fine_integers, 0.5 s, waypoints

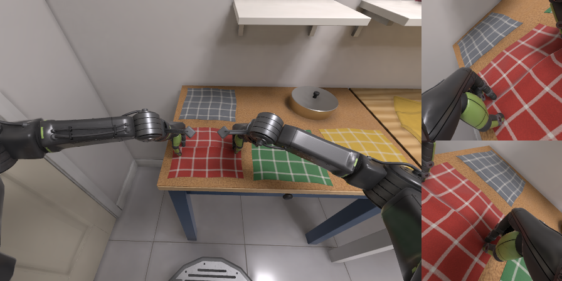R 510 -74 816, -2 8 -100, 98 18 0, 0, tips 16 35 125, 19 49 125, 6 45 63, -10 43 56, -22 42 51. L 512 122 816, 0 -9 -100, -99 17 -1, 21, tips 15 -14 124, 16 -58 126, 6 -43 74, -10 -40 66, -21 -39 60. Base. Head 2 48. Camera 101 3 1309, 67 2 -74, 3 -100 0
51029,-7382,81596,-19747,-23577,-788,0,1566,3525,12510,1871,4923,12514,644,4481,6267,-964,4261,5602,-2174,4212,5098,51184,12225,81553,19867,-23589,996,2105,1503,-1445,12414,1570,-5782,12630,575,-4319,7371,-990,-3975,6587,-2128,-3907,5958,0,0,0,345,8383

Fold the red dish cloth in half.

51102,-7382,81504,-19852,-23468,-764,0,1650,4794,12163,1900,3753,12062,645,4483,6258,-973,4284,5588,-2116,4139,5192,51038,12332,81226,19855,-23563,922,0,1595,-3095,12213,1831,-4309,12066,671,-4319,7071,-990,-3975,6287,-2034,-3908,5644,-31,54,3,333,8357
